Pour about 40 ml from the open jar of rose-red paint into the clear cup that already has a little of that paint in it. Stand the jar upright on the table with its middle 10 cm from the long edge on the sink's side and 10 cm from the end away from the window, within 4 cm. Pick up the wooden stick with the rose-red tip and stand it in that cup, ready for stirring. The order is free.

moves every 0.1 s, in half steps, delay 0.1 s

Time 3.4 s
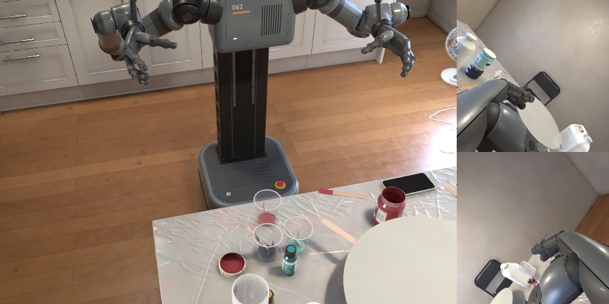C542 R450650507584512447445513417096t517487622i529606624m506607625r482607621e400701615 L605668532443514419418496557096t517513622i529394624m506393625r482393621e622708659

hold
R500504500 L500504500
R500514500e500514500 L500514500e500514500
R500528500e500530498 L500528500e500530498
R500542500e500542500 L500542500e500540500
R500550500e502546504 L500552500e496544504
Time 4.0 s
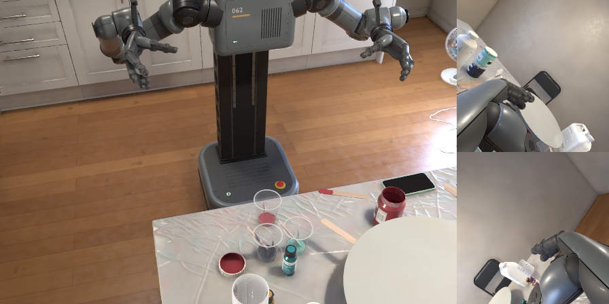C542 R450656507584512447445513417096t517487622i529606624m506607625r482607621e400707616 L605674532443514419418495557096t517513622i529394624m506393625r482393621e622713660

R500550500e502546504 L500550500e496546504
R500546500e502544502 L500546500e498544502
R500542500e502542500 L500542500e500542500
R500540500e500542500 L500542500e500540500
R500540500e500540500 L500538500e502540500
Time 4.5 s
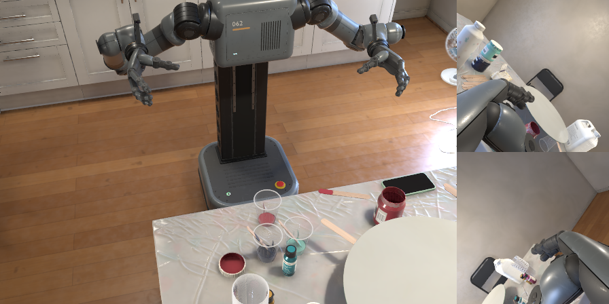C542 R450669507584512447445513417096t517487622i529606624m506607625r482607621e401719616 L605686532443513419418495557096t517513622i529394624m506393625r482393621e621725660

R500538500e498540500 L500538500e502540498
R500538500e498540498 L500538500e502542498
R500542500e500542500 L502542500e500542500
R500542500e500542500 L500542500e500542500
R500534500e498538496 L500536500e502540496
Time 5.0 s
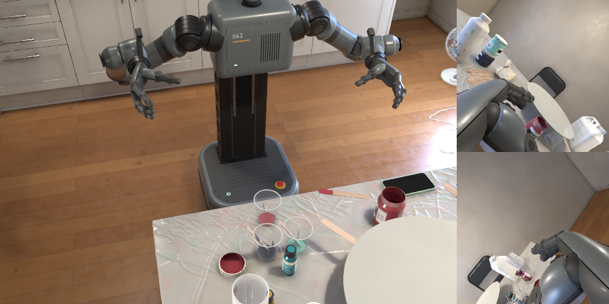C542 R450679507584512447445513417096t517487622i529606624m506607625r482607621e401728616 L605696532443514419418495557096t517513622i529394624m506393625r482393621e621734660

R500522500e494528492 L500522500e506532492
hold
hold
hold
hold
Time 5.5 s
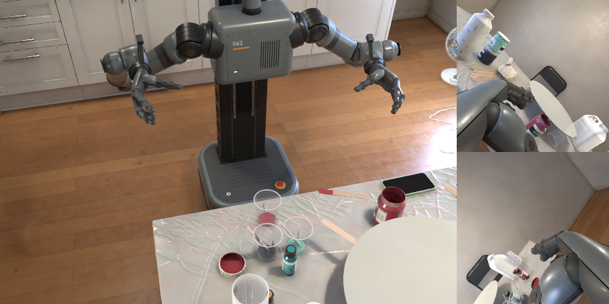C542 R450683507584512447445513417096t517487622i529606624m506607625r482607621e400734615 L605700532443513419418495557096t517513622i529394624m506393625r482393621e622740659

hold
R512500496t500503501i500497501m500496500r500496500
R526500491500498502500t500507502i500496501m500498500
R546500483500496504500t500502501i500499501r500499500
R567502478500496506500t500505501i500496501m500498500r500499500
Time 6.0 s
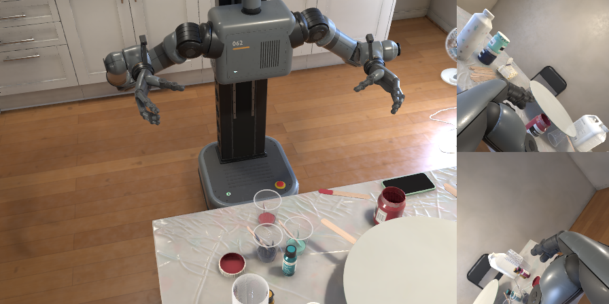C542 R454683506584513447446513417096t517491623i529603625m506605625r482603621e399733614 L605700532443514419418496557096t517513622i529394624m506393625r482393621e622740659

R585500472500496506500t500499500i500499500m500498500
R595500467502494506500r500499500
R601500465502494508500i500504499
R603502463502494508500
R603502465500494508500
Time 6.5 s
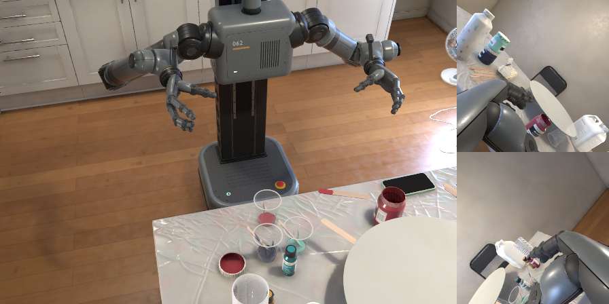C542 R482683497586519453451510414094t517491623i528601625m506603625r482603621e394715591 L605700532443514419418495556096t517513622i529394624m506393625r482393621e622740659

R601500465500494508500e517426404
R597500465500494508500e533444401
R595500465500494508500e547474399
R595506465502496506500e563506398
R601512465502494506500
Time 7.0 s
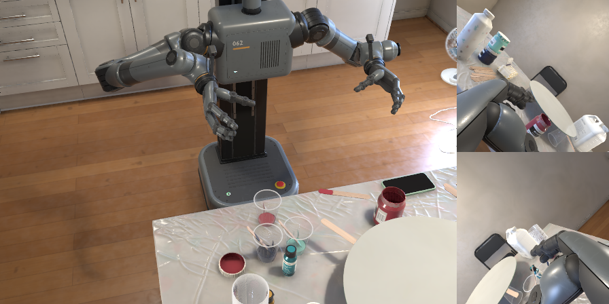C542 R508684487587525457454506411095t517491623i529602625m506603625r482603621e404705565 L605700532443514419418496557096t517513622i529394624m506393625r482393621e622740659

R601524467500494508500
R599534469500494508500
R595542471500494508500
R593550471502494508500
R591554471502494506500
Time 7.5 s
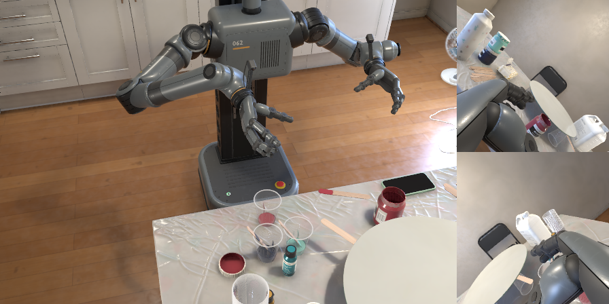C542 R533693478587531462459504409095t517491623i529602625m506603625r482603621e424711547 L605700532443514419418495556096t517513622i529394624m506393625r482393621e622740659

R591556471500494506500
R593556471500494506500
R593554471500494506500
R591554471500494506500
R591554471502494506500
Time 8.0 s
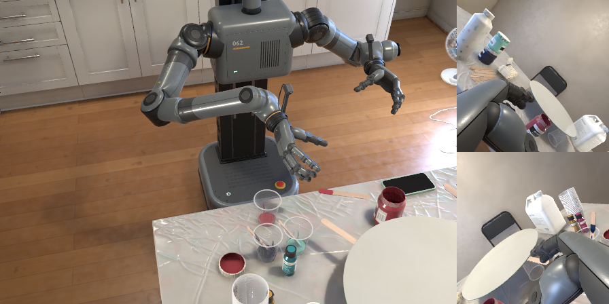C542 R557708470587536467464502407095t517491623i529602625m506603625r482603621e444715539 L605700532443514419418495556096t517513622i529394624m506393625r482393621e622740659

R591556471502494508500
R589554472500494508500
R581550476500496506500
R571542480500496504500
R552530483
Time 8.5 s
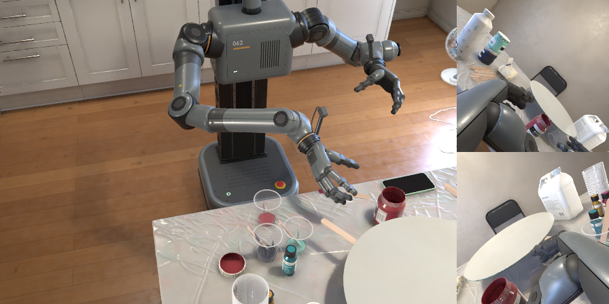C542 R579721463586541471468500405095t517491623i529602625m506603625r482603621e465715536 L605700532443514419418495556096t517513622i529394624m506393625r482393621e622740659

R534520491502498502500
R516510496
hold
hold
hold
R508504498
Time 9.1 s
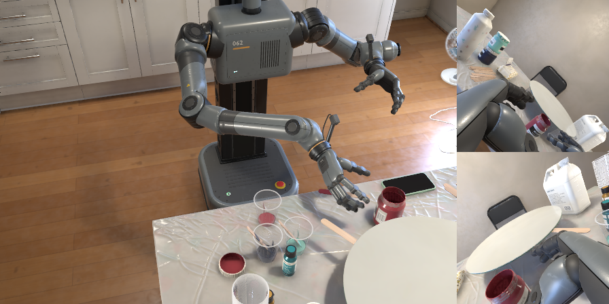C542 R584724461586542472469500405095t517491623i529602625m506603625r482603621e470715536 L605700532443514419418495557096t517513622i529394624m506393625r482393621e622740659

R514508496
R524516493
R534522491
R542528487
R546530485e558482508
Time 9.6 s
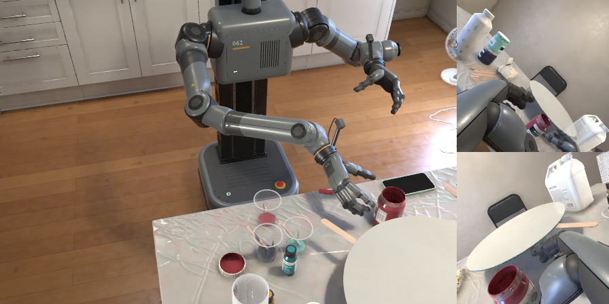C542 R590728459586542473469501405095t517491623i529602625m506603625r482603621e479714537 L605700532443514419418495557096t517513622i529394624m506393625r482393621e622740659

R546528485e560470508
R540524487t500505501i500498500m500497500r500498500e558468510
R532520489t500507501i500496500m500495500r500495500e552474513
R524514491t500506500i500496500m500495500e546480513
R516510494t500504500i500496500m500495500r500495500e528486513
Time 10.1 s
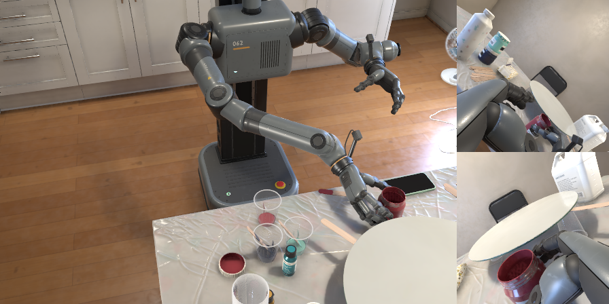C542 R600735456587542473470501405088t517495624i528600625m506600625r483601621e491708539 L605700532443513419418495556096t517513622i529394624m506393625r482393621e622740659

R508506498i500496500m500495500r500495500e520488505
R502502498t500503500i500499500m500499500e510494502
R502500500498500500500t500510501i500495501m500497500
R500500500t499500500i500501500m500499500
Rt500505500i500496500m500497500r500495500
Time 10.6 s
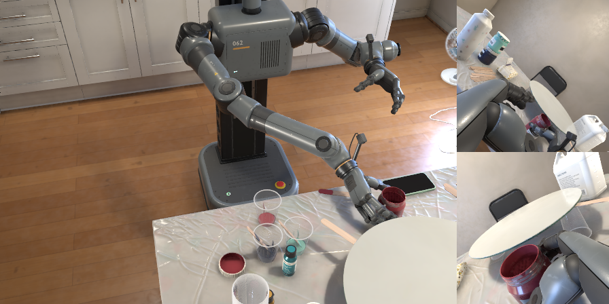C542 R603737455586542472470500405074t517504624i528594626m506594625r483594621e496706541 L605700532443514419418496557096t517513622i529394624m506393625r482393621e622740659

Rt500498499i500502499r500498500
Rt500502499i500498499m500495500r500495500
Rt500502500i500497500m500495500r500495500
Rt500504500i500495500m500495500
Rt500505500i500495500m500501500r500495500
Rt500499500i500496500r500499500
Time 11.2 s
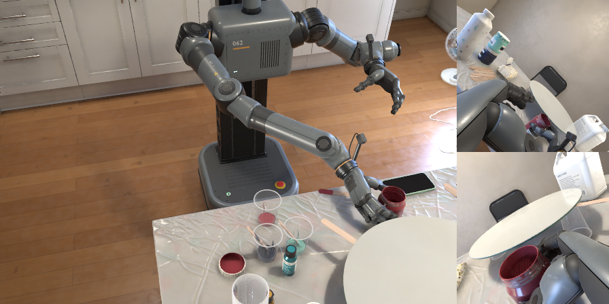C542 R603737455586542472469500405067t517506624i527589625m506589625r484587621e496706541 L605700532443514419418495557096t517513622i529394624m506393625r482393621e622740659

Ri500495500
Ri500495500r500501500
Rt500510500m500497500r500499500
Rt501523499i499491500m500493500r500497500
Rt502534495i499485499m500490499r500496500
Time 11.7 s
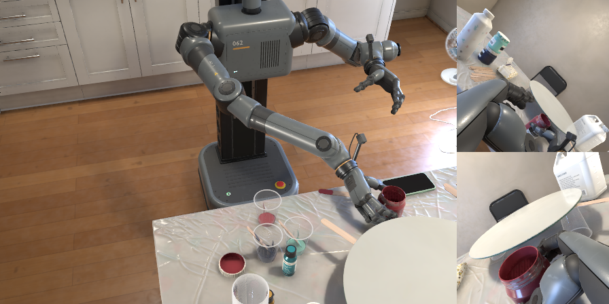C542 R603737455586542472469500405065t517506624i527585625m506589625r484587621e496706541 L605700532443514419418495557096t517513622i529394624m506393625r482393621e622740659

Ri499484499r500495500
Rt502532495i499482498m500491499
Rt502531495m500490499
hold
Rm500491499
R500498500
R498490500
R496480502500500502500
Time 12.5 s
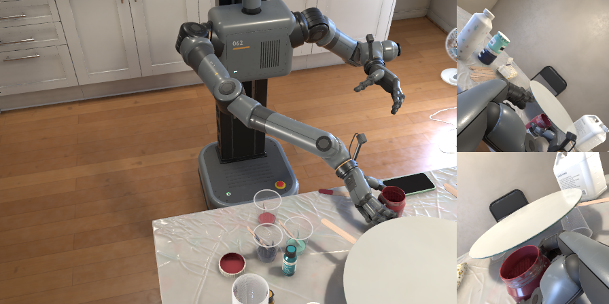C542 R603736455586542472469500405061t517508624i527585624m506588625r484587621e496706541 L605700532443514419418495557096t517513622i529394624m506393625r482393621e622740659

R488466504500500504500e476476485
R478454509502500508500e465458477
R462446513502500514500e449450473
R449442519503500518500
R439440522503500522500
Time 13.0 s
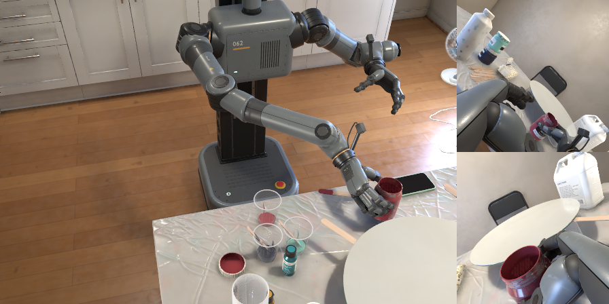C542 R597726457583549472469498405061t516508624i527585624m506588625r484587621e485696535 L605700532443513419418495557096t517513622i529394624m506393625r482393621e622740659

R435442526503498524500
R433444526503498526500
R433444524505500526500
R431448520505500524500
R427456518503498522500
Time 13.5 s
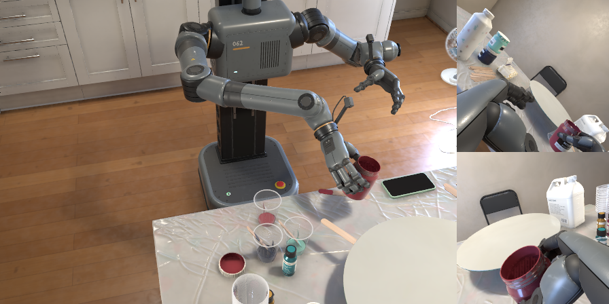C542 R579712464570567474469495405061t516508624i527585624m506588625r484587621e469684532 L605700532443513419418495557096t517513622i529394624m506393625r482393621e622740659

R422468512503498522500
R418476508503498522500
R416482504503500520500e442490506
R414486504503500520500e442494508
R412488502503498520500t504531495e444492510
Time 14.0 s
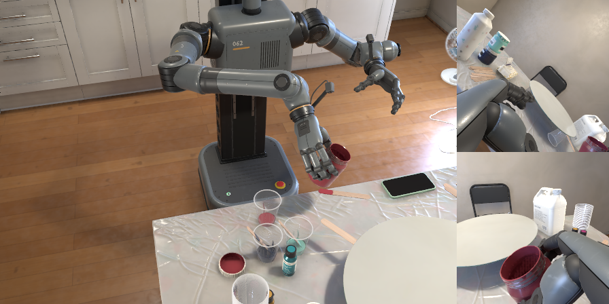C542 R557706466556580476471492405061t516508624i527585624m506588625r484587621e453679534 L605700532443513419418495557096t517513622i529394624m506393625r482393621e622740659

R412488502503498520500
R412488502503500520500
R414488502503500520500
R418496498502500518500
R420506494502500516500
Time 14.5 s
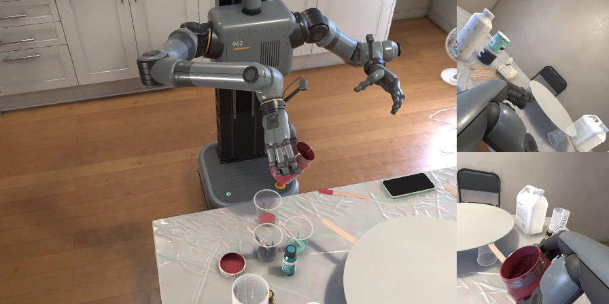C542 R533704467540589479473489404061t517508624i527585624m506588624r484586621e438676539 L605700532443513419418495557096t517513622i529394624m506393625r482393621e622740659

R424520488504500514500
R430532482504500512500
R437544476502500510500
R439550474500500508500
R445548474500500506500
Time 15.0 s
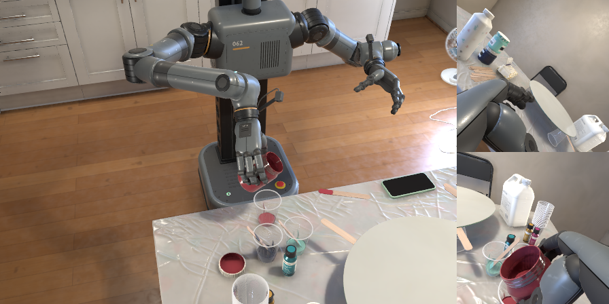C542 R515711463531593480474488404061t517508624i527585624m506588624r484586621e430678542 L605700532443514419418495557096t517513622i529394624m506393625r482393621e622740659

R455538479502500506500
R468526487
R480516491500500504500
R490506496
hold
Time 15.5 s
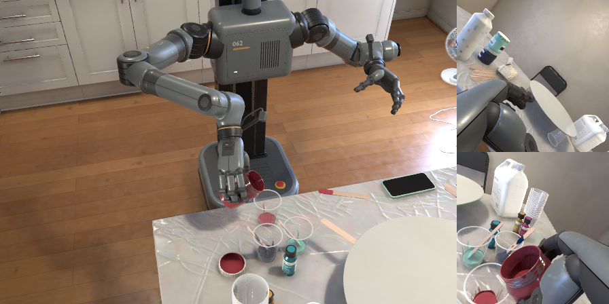C542 R504721458526595481475487404061t517508624i527585624m506588624r484586621e425681544 L605700532443514419418495557096t517513622i529394624m506393625r482393621e622740659

hold
hold
hold
hold
hold
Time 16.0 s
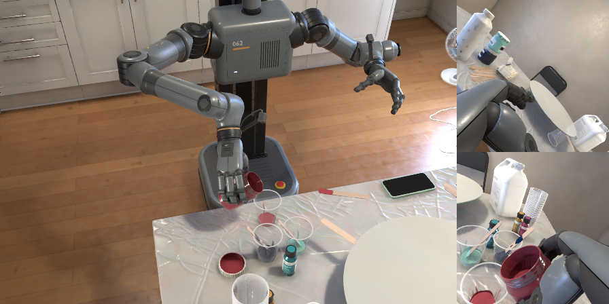C542 R504721458526595481475487404061t517508624i527585624m506588624r484586621e425681544 L605700532443514419418495557096t517513622i529394624m506393625r482393621e622740659

hold
R502496502500500502500
R506494502502500506500
R508492500502500512500t502531495i499483499
R512492498501500518500
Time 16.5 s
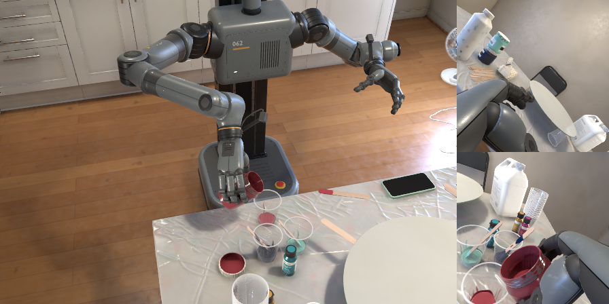C542 R504721458524595481475487404061t517508624i527585624m506588624r484586621e426681544 L605700532443514419418495557096t517513622i529394624m506393625r482393621e622740659

R514492500503500524500
R514492500503500528500
R512494500503500528500
R510494498503500528500
R506494498503500526500
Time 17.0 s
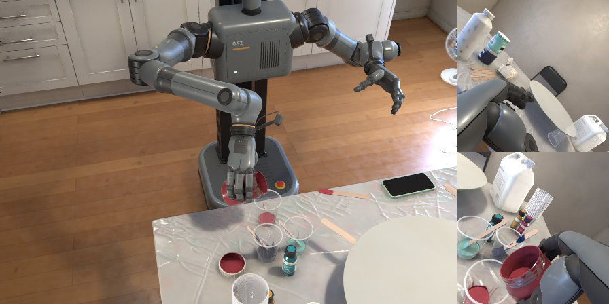C542 R507719458503599484478485404061t517508624i527585625m506588624r484586621e436678539 L605700532443514419418495557096t517513622i529394624m506393625r482393621e622740659

R506496500503500526500t502533494i499481498m500490499
R504498502503500524500
R504496500503500522500
R504498500503500520500
R504496500501500518500
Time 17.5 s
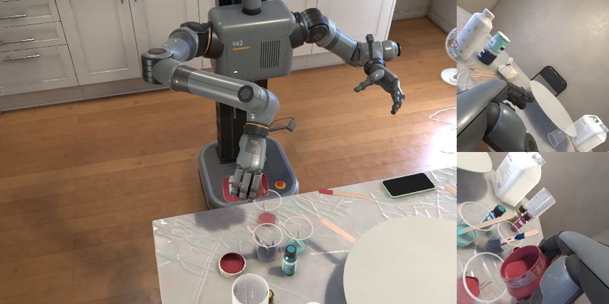C542 R508719457481597488482484403061t517508624i527585625m506587625r484586621e446675536 L605700532443514419418495557096t517513622i529394624m506393625r482393621e622741659

R504498500502500514500
R502498500502500510500
R502498500500500506500
R500498500500500504500
R500498502
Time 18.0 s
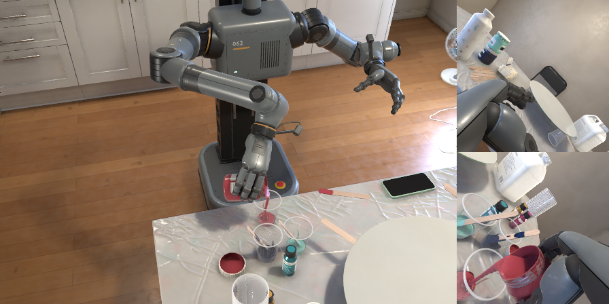C542 R508719457469595489484483403061t517508624i527585625m506587625r484586621e451674535 L605700532443514419418495557096t517513622i529394624m506393625r482393621e622740659

hold
hold
hold
hold
hold
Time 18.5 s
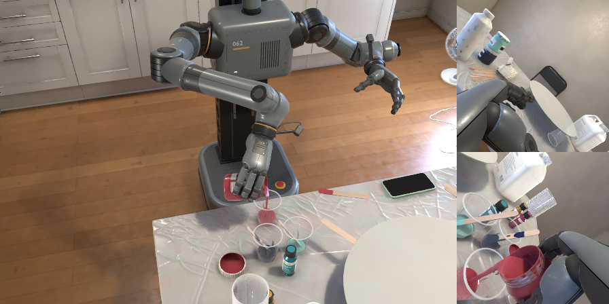C542 R508719458469594489484483403061t517508624i527585625m506587625r484586621e451674535 L605700532443514419418495557096t517513622i529394624m506393625r482393621e622740659

hold
hold
hold
hold
hold
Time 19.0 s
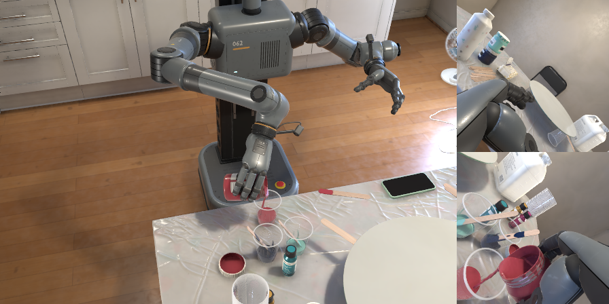C542 R508719458469594489484483403061t517508624i527585625m506587625r484586621e451674535 L605700532443514419418495557096t517513622i529394624m506393625r482393621e622740659

hold
hold
hold
R498498500498500492500
R496500502496500484500
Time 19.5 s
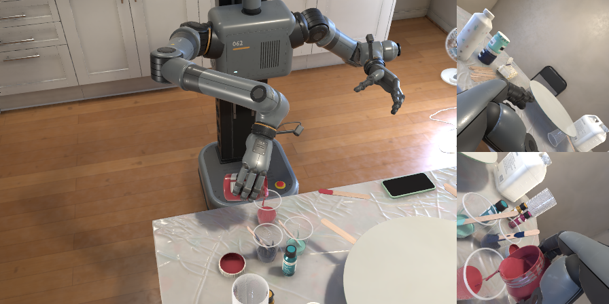C542 R508719458469595489484483403061t517508624i527585625m506587625r484586621e450674536 L605700532443514419418495557096t517513622i529394624m506393625r482393621e622740659

R494500502497500474500
R492498502495500466500
R490500502495500464500
R490502502495500466500
R490502502497500468500
